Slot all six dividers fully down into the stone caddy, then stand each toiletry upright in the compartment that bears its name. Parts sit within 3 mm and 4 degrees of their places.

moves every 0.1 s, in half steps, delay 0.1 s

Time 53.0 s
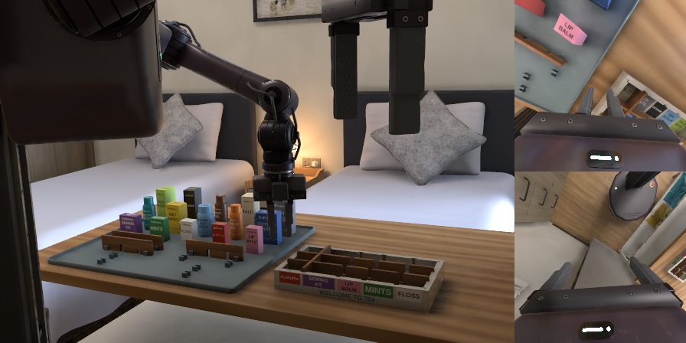C511 R526511367500600500479500598110e457426338 L508591552500600500599500510024e447485579

L446500524500464500500
L447500522500464500500
L447500522500464500500
L446500524500464500500
L446502524500464500500
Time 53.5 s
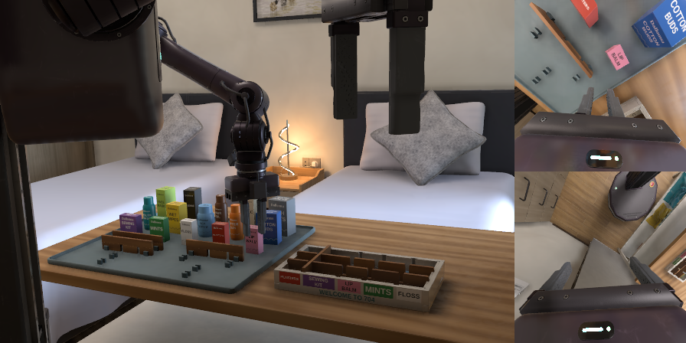C511 R526511367500600500479500598110e457426338 L495591558500600500591500541024e437481580

L447500522500464500500
L444500522500464500500
L446500524500464500500
L446500524500464500500
L449500523500464500500
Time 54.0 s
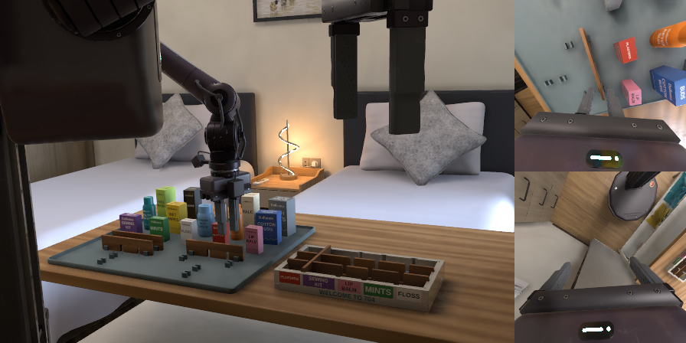C511 R526511368500600500479500598110e458426338 L479591566500600500569500573024e423473578

L451502519500466500500
L457504516500472500500
L466504514500478500500e476492493
L472506511500486500500
L480508509500492500500
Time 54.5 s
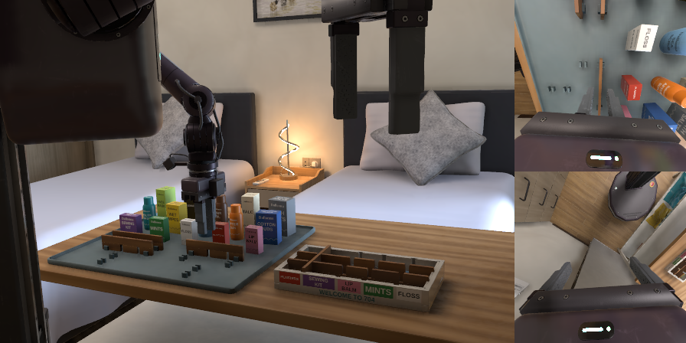C511 R526511368500600500479500598110e458426338 L468593571500600500546500589024e416469576

L486506503
hold
L498500499
hold
L498500499
L498508499
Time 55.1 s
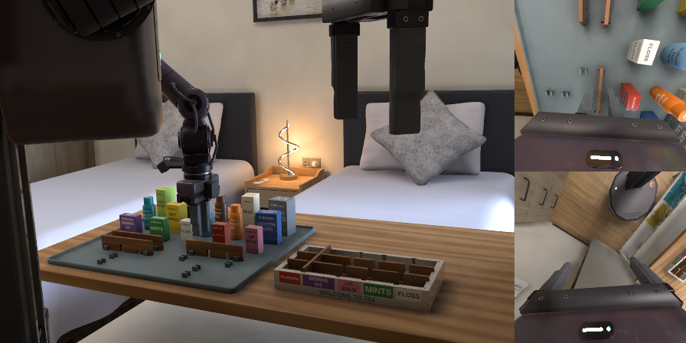C511 R526511368500600500479500598110e458426338 L466594572500600500544500590024e416469576

L498518499
L499530497
L499538497
L498534499
L498522499500500500476
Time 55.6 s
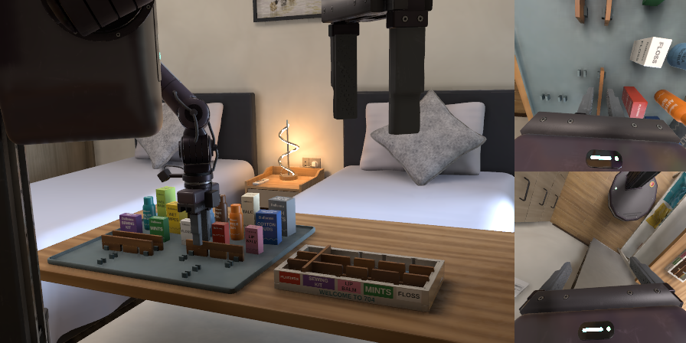C511 R526511368500600500479500598110e458426338 L466600571500600500545500590024e420472577

L497514498
L497508501
L498502499
hold
hold
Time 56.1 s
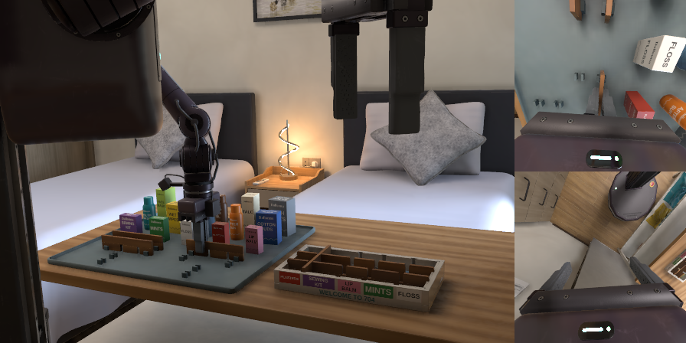C511 R526511368500600500479500598110e458426338 L466604572500600500545500590005e422474578

hold
hold
L498484499
L499466497
L509448494500504500500
L522436487500508500500
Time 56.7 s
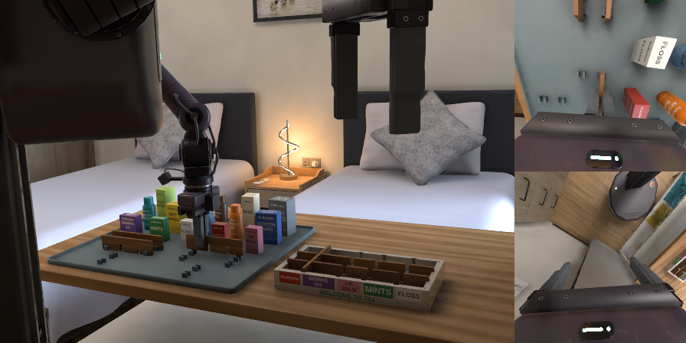C511 R526511368500600500479500598110e458426338 L467598571500600500546500589005e419471577

L540444480500518500500
L553460474500530500500
L563476470501536498500
L565490469499536497500
L564496468498536499500
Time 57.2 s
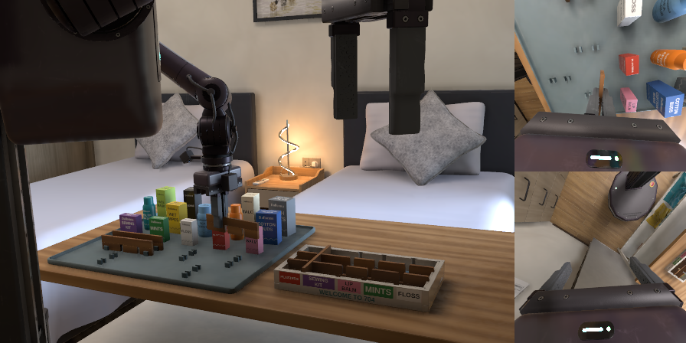C511 R526511367500600500479500598110e458426338 L482588564501600500568500574005e424474578

L564496468498538499500
L564496468498538499500
L564498468500536500500
L562498467500536500500
L564496468499536497500
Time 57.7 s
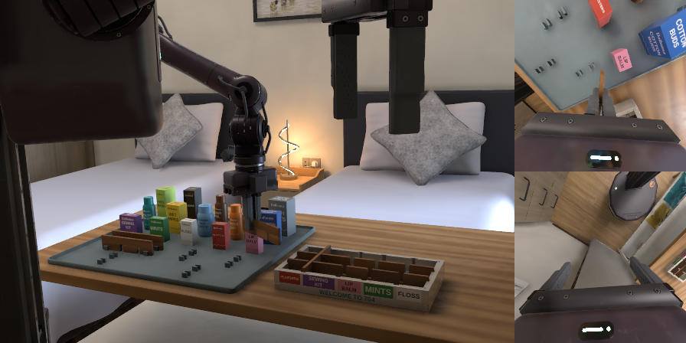C511 R526511368500600500479500598110e458426338 L500588556500600498589500545005e439482580

L564498468498536499500e566518495
L564498468498536499500
L564496468498536499500
L562498467498538499500
L564496468500538500500
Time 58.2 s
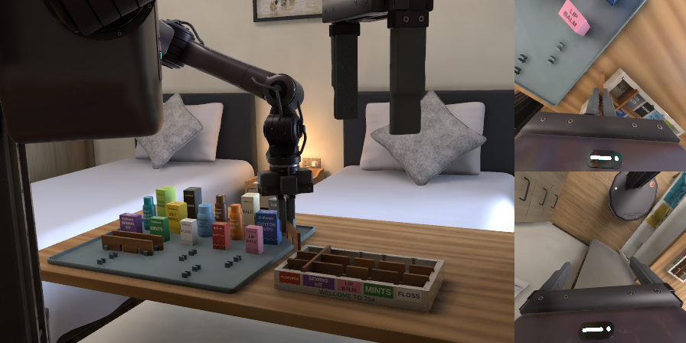C511 R526511367500600500479500598110e458426338 L518587547500600496599500511005e457487577

L563496470500536500500
L561498469498536499500
L561498469498536499500
L563496470498536499500
L560496471500536500500
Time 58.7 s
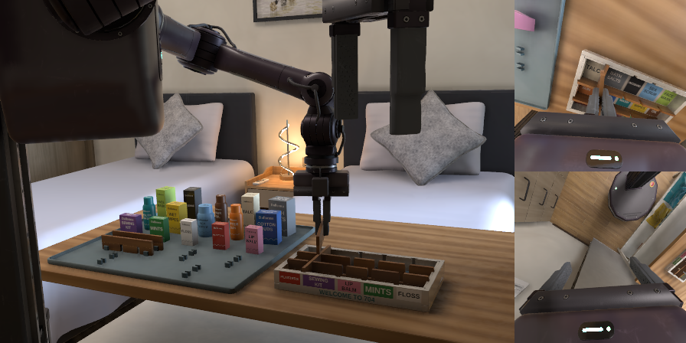C511 R526511367500600500479500598110e457426338 L534587539499600495598500479005e471490572

L553500474500530500500
L544502477500524500500
L531504484498518499500
L522510487498510499500
L510516495
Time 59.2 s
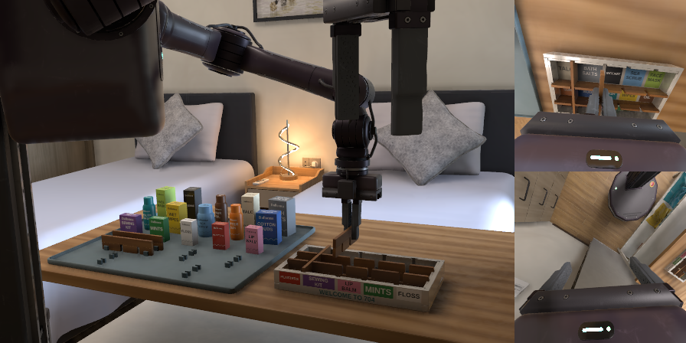C511 R526511367500600500479500598110e457426338 L548588533497600495590500456005e486492562

L500518500501500498500
L497512501
L497504501500500500500
hold
hold
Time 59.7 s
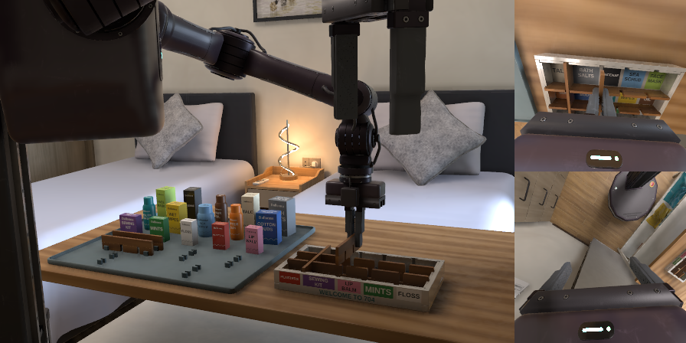C511 R526511367500600500479500598110e457426338 L548591533497600495590500455005e487493561

hold
L499498502
L500502504e507492497
L498506503e508496495
L499506502
L497508501
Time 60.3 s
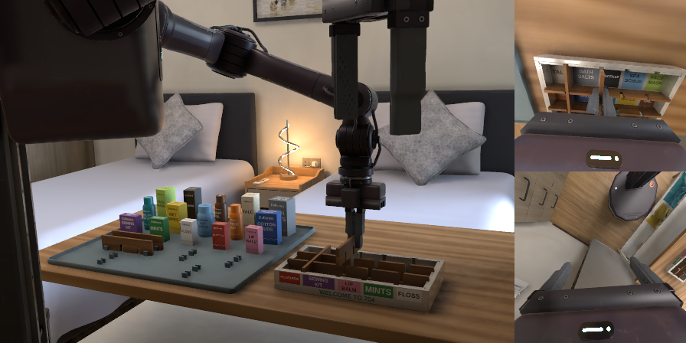C511 R526511367500600500479500598110e457426338 L548593533497600495590500456005e487493561

L497508501
L497508501
L498508499
L498508499
L499504502
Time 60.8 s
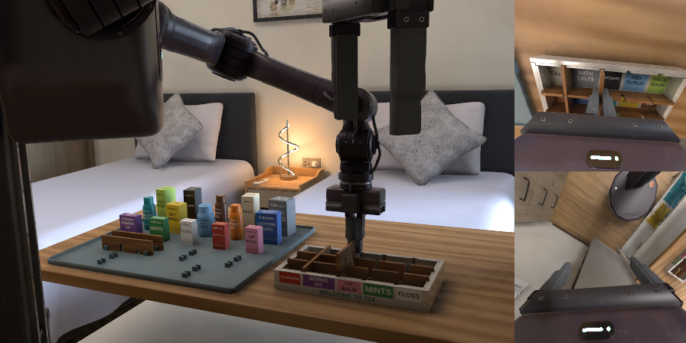C511 R526511367500600500479500598110e457426338 L548595533497600495590500456005e488494560

L498502503
L498502503
L498502503503500499500
L499504502507500497500
L499506502507500497500
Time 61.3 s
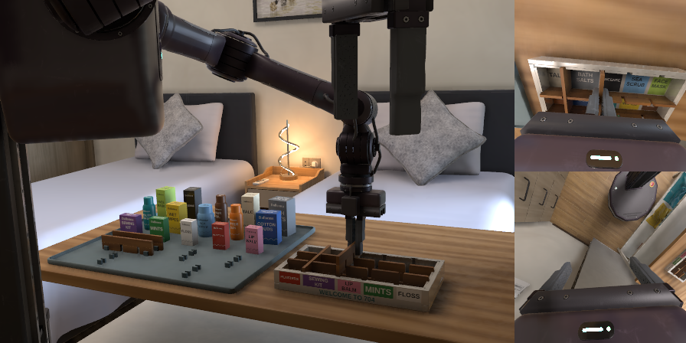C511 R526511367500600500479500598110e457426338 L548596533498600497590501455005e488494560

L497508501505500496500
L497510501504500498500
L496510500
L497508501
L498508499
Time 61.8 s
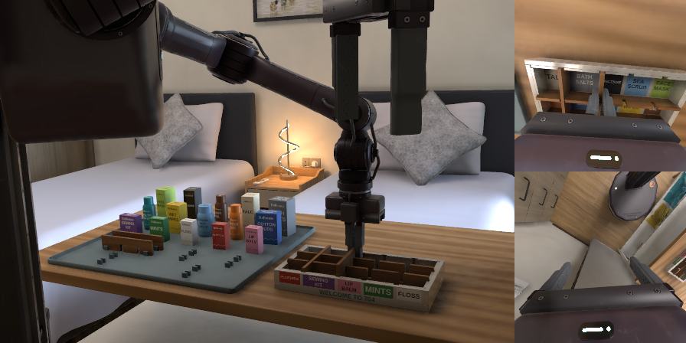C511 R526511367500600500479500598110e457426338 L548599533500600500590501456005e488496559

L498510499
L497510501
L497508501
L497508501
L497508501
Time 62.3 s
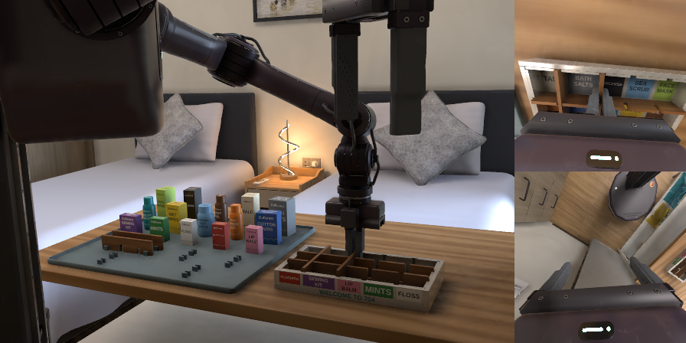C511 R526511367500600500479500598110e457426338 L548602533500600500590501455005e488497558

L498506499
hold
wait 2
L497502501501500498519
hold
hold
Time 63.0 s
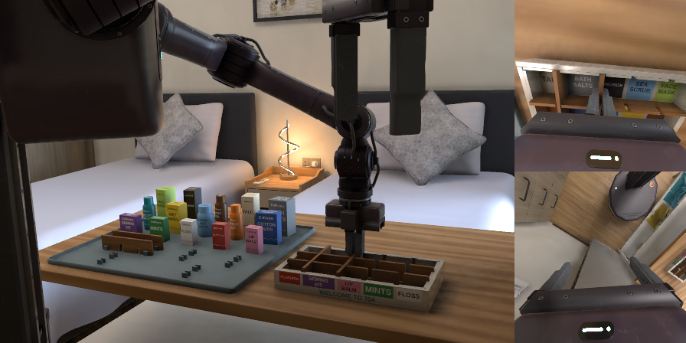C511 R526511367500600500479500598110e457426338 L548602533500600500590500455005e488497558

hold
hold
L498500499
L498496499500500500500
hold
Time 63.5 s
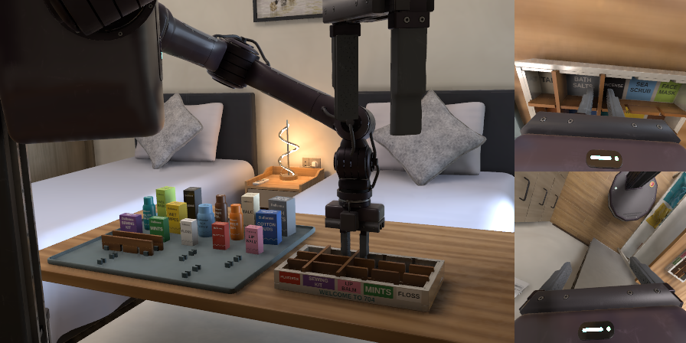C511 R526511367500600500479500598110e457426338 L548603533500600501590500456024e488497558

hold
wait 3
L496500502
hold
hold
hold
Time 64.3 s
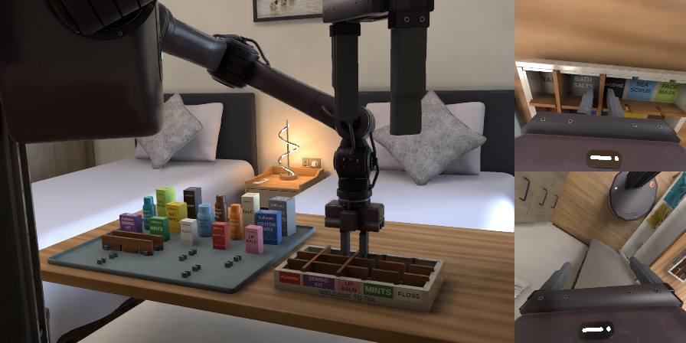C511 R526511367500600500479500598110e457426338 L548603534500600501590500456024e488497558

L499484502
L497468501
L497454501
L488448504500502500500
L468456514500510500500
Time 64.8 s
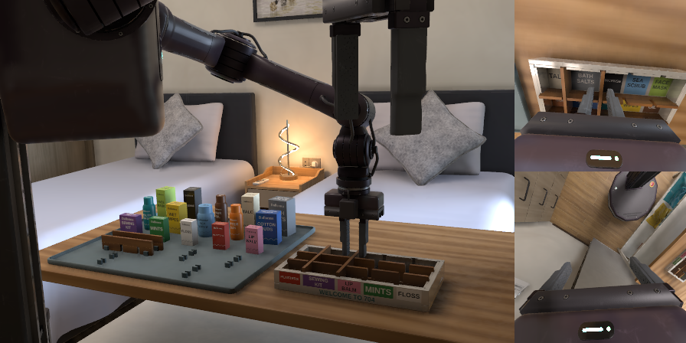C511 R526511367500600500479500598110e457426338 L547594534500600501589500455024e486493561

L445474525500518500500
L424488536500526500500
L411498542500532500500
L406502544499536502500
L407502542499536502500
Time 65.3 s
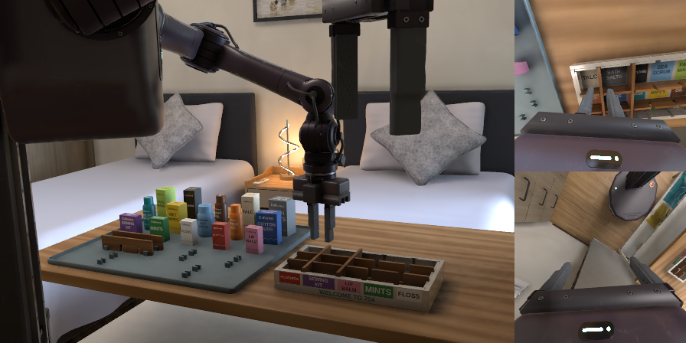C511 R526511367500600500479500598110e457426338 L527590544500600501575500433024e468488573

L410500541500536500500
L409500543500536500500
L407500542500536500500
L407500542500536500500
L407500542500536500500
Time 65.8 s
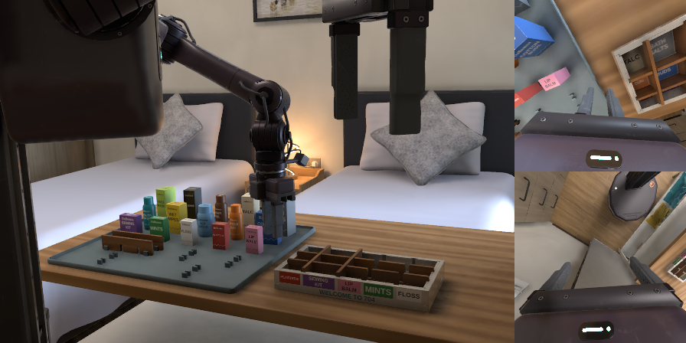C511 R526511367500600500479500598110e457426338 L502591555500600501547500412024e444482580

L409502543500536500500
L410502541500536500500
L410500541499536502500
L410500541500536500500e420470485
L408500540500536500500e424472480
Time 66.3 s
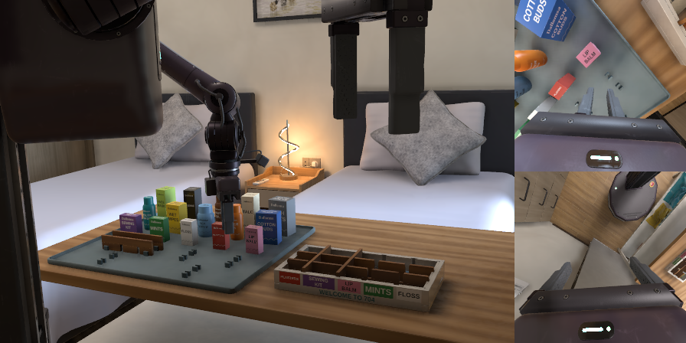C511 R526511368500600500479500598110e458426338 L477591567500600500515500401024e421473578

L408500540500536500500e433468476
L410500541500536500500e443468475
L409500543500536500500e448470473
L410500541500536500500e451472473
L410500541500536500500e463470476
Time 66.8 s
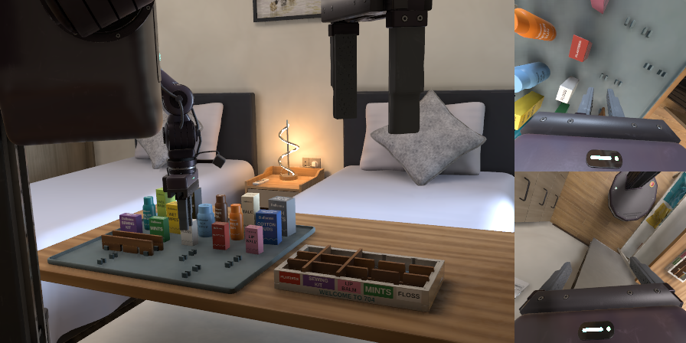C511 R526511368500600500479500598110e458426338 L454591578500600500484500401024e407466572

L413500539500534500500e471472478
L423502535500530500500e480476483
L436504529500524500500
L454508519502516501500
L470510510502508501500
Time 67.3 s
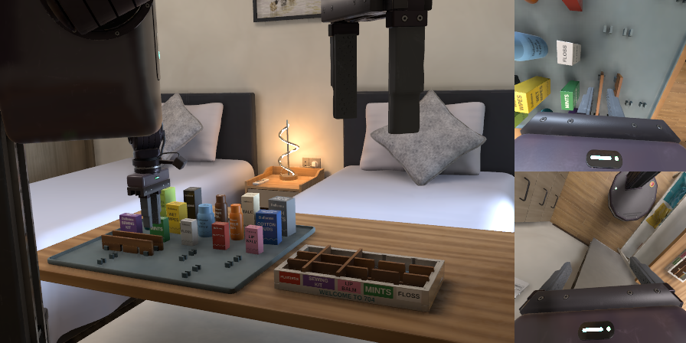C511 R526511368500600500479500598110e458425338 L433593588500600500457500410024e400459567

L485506505
hold
hold
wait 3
L500498496
hold
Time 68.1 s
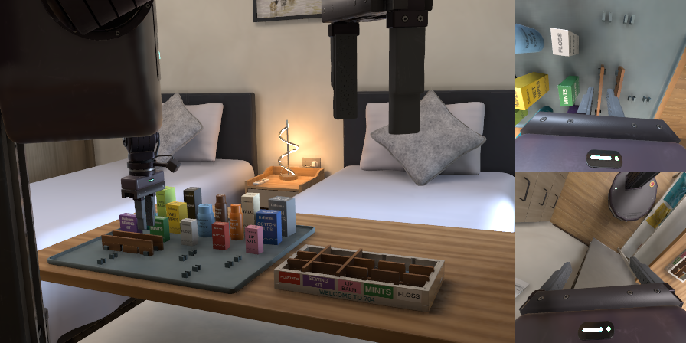C511 R526511368500600500479500598110e458425338 L431594589500600500456500410024e400459567

hold
hold
L499510497
L499520497498502499500
L500532500
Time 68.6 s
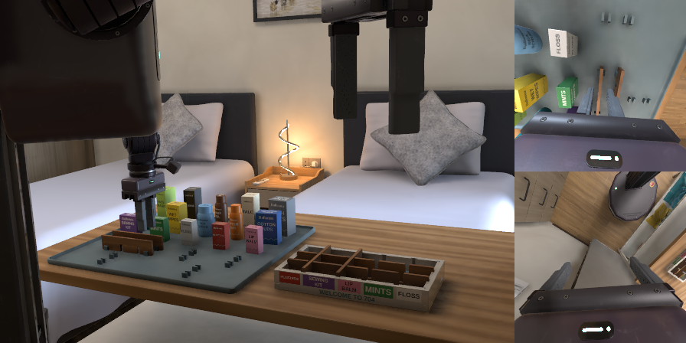C511 R526511367500600500479500598110e458425338 L432595588500600500455500410024e401460567

L498538499
L498532499
L498522499501500498476
L498514499
L499508497
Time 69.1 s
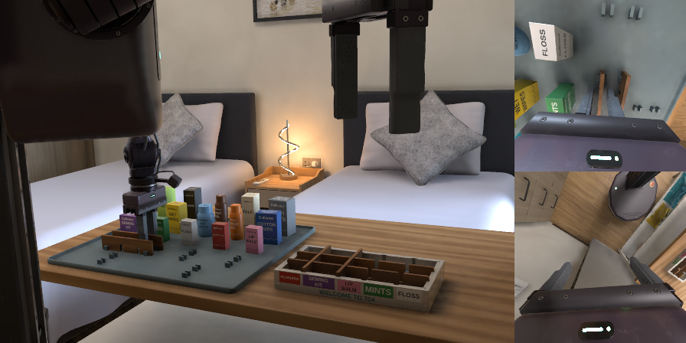C511 R526511368500600500479500598110e458425338 L432604589501600500455500411023e407465572

hold
hold
hold
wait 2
L498484499e486494492
L499468497e471486482
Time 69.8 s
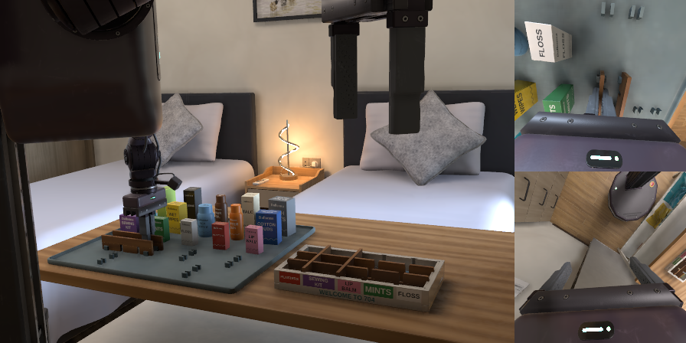C511 R526511368500600500479500598110e458425338 L432603589501600500455500411005e406465571

L507448492500498500500
L520436486500496500500
L542444476501486503500
L565458467501476503500
L583476459499470502500
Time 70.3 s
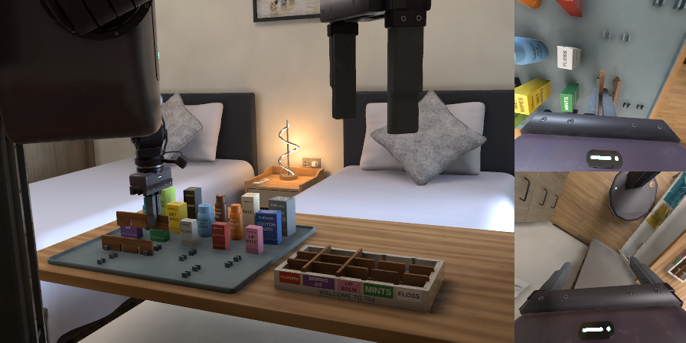C511 R525511367500600500479500598110e458425338 L441589584500600500465500406005e400460567

L591490457500468500500e524532522
L594496456502466501500e539538528
L593498454500466500500e553540532
L593498451499466502500e562540533
L593496454500466500500
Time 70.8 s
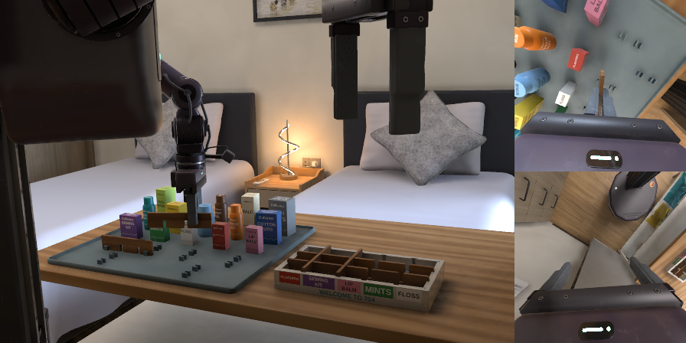C511 R526511368500600500479500598110e458425338 L467588572499600500496500400005e412469574

L593498454500466500500
L591498454499464502500
L593496454501464503500
L593498454502466501500
L593498454500466500500
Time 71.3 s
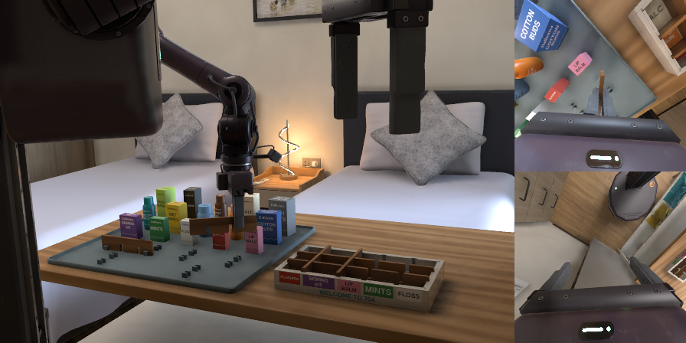C511 R526511368500600500479500598110e458425338 L494588559498600500529500404005e436479580

L592496453500464500500
L592496453500464500500
L593498454500466500500
L592498455499466502500e597518475
L593496454499466502500
